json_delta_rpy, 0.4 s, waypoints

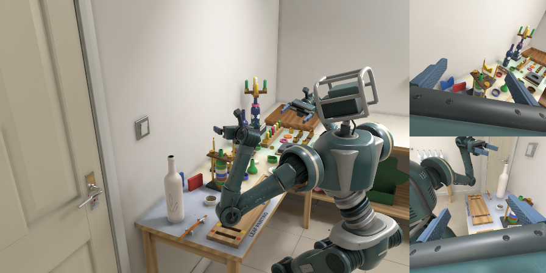R 388 -70 1092, -32 93 -16, 91 35 23, 110. L 320 356 1149, 96 -23 -18, -25 -96 -11, 110. Base. Camera -861 1162 1708, 80 -46 -38, -52 -86 -4

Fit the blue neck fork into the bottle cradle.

{"left": {"position": {"x": 88.5, "y": 46.5, "z": -22.4}, "rotation": {"roll": 22.8, "pitch": 2.8, "yaw": -5.8}}, "base": {"forward": -0.1, "left": -0.1, "turn_left": 0.0}}
